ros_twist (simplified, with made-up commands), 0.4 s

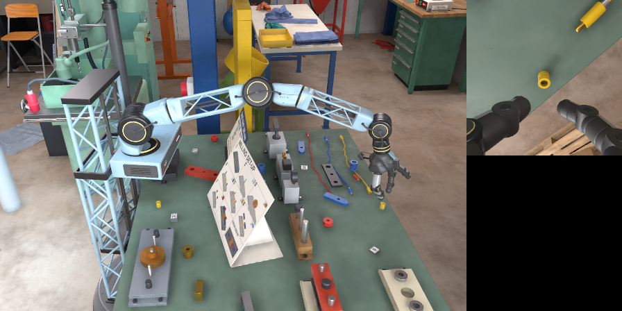R 1047 -38 85, 20 -10 -98, 63 78 5, 30, tips 0 -28 176, 30 124 157, 0 25 178, -30 124 157. Base. Camera 661 -1439 1103, -13 84 -53, 99 13 -2

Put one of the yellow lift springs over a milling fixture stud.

twist: {linear: {x: 0.000, y: 0.003, z: -0.002}, angular: {x: 0.00, y: 0.00, z: 0.00}}
gripper: {position: 0.030}
thumb: {thumb_x: 0.000, thumb_y: 0.000, thumb_z: 0.000}
index: {index_x: 0.000, index_y: 0.000, index_z: 0.000}
middle: {middle_x: 0.000, middle_y: 0.000, middle_z: 0.000}
ring: {ring_x: 0.000, ring_y: 0.000, ring_z: 0.000}
cmd_vel: {linear: {x: 0.000, y: 0.000}, angular: {z: 0.000}}
